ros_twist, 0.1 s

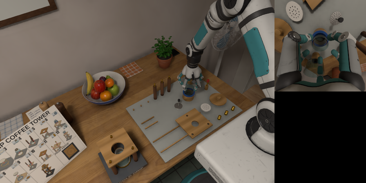R 553 -143 125, 0 0 -100, 100 0 0, 74, tips 0 -45 147, 42 -14 146, 27 36 146, -27 36 146, -42 -14 146. Base. Camera -6 464 949, 62 -29 -73, -51 -85 -10

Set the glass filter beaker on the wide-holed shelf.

twist: {linear: {x: 0.002, y: -0.001, z: -0.081}, angular: {x: 0.00, y: 0.00, z: 0.00}}
gripper: {position: 0.075}
thumb: {thumb_x: 0.000, thumb_y: 0.000, thumb_z: 0.000}
index: {index_x: 0.000, index_y: 0.000, index_z: 0.000}
middle: {middle_x: 0.000, middle_y: 0.000, middle_z: 0.000}
ring: {ring_x: 0.000, ring_y: 0.000, ring_z: 0.000}
little: {little_x: 0.000, little_y: 0.000, little_z: 0.000}
cmd_vel: {linear: {x: 0.000, y: 0.000}, angular: {z: 0.00}}
